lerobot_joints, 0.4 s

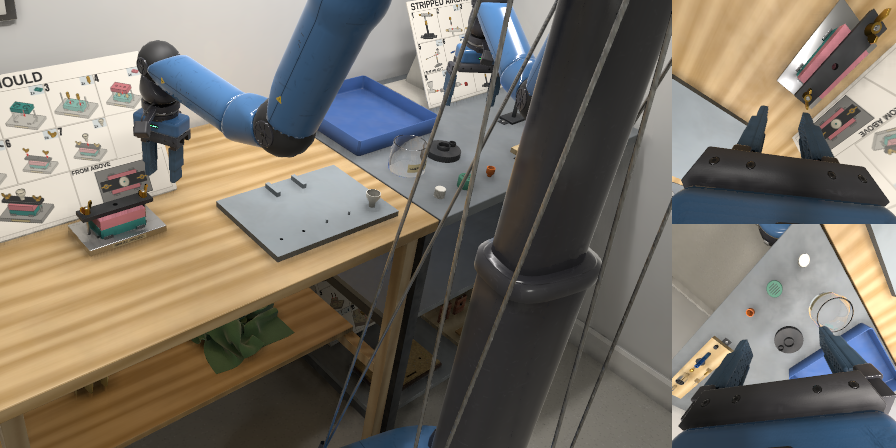R joints 15 12 99 0 -111 2, 486 -324 198, 0 0 -100, 30 96 0, 94. L joints 21 15 80 0 -96 -69, 503 379 121, 0 0 -100, 74 67 0, 44. Torso joints 845. Base. Camera -693 681 844, 71 -42 -56, -45 -89 10
{"right_j1.pos": 15.2, "right_j2.pos": 11.8, "right_j3.pos": 99.2, "right_j4.pos": 0.2, "right_j5.pos": -111.1, "right_j6.pos": 2.1, "right_grip.pos": 100, "left_j1.pos": 20.9, "left_j2.pos": 15.4, "left_j3.pos": 80.4, "left_j4.pos": -0.3, "left_j5.pos": -95.6, "left_j6.pos": -68.8, "left_grip.pos": 47, "t1.pos": 845.0, "forward.pos": 0.0, "left.pos": 0.0, "turn_left.pos": 0.0}

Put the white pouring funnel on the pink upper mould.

{"right_j1.pos": 15.1, "right_j2.pos": 11.8, "right_j3.pos": 99.3, "right_j4.pos": 0.2, "right_j5.pos": -111.1, "right_j6.pos": 2.2, "right_grip.pos": 100, "left_j1.pos": 9.2, "left_j2.pos": 7.6, "left_j3.pos": 90.7, "left_j4.pos": -0.1, "left_j5.pos": -98.3, "left_j6.pos": -57.1, "left_grip.pos": 54, "t1.pos": 845.0, "forward.pos": 0.0, "left.pos": -0.1, "turn_left.pos": 0.0}
